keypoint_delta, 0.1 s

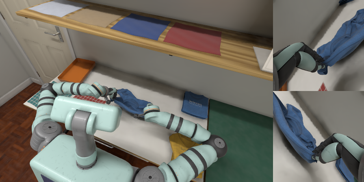R 108 719 476, 1 100 9, 18 -9 98, 0, tips 12 31 105, 18 41 105, 4 42 105. L -114 720 589, 5 100 7, -56 9 -83, 0, tips 12 -31 105, 18 -42 105, 4 -41 105. Base. Camera 1641, 4 74 67, 100 -5 0

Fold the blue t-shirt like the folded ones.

R505476510501500511501498510t507539475i496473483m500486491 L500476506505500507505499507t506459475i497526484m501514491 B500500500
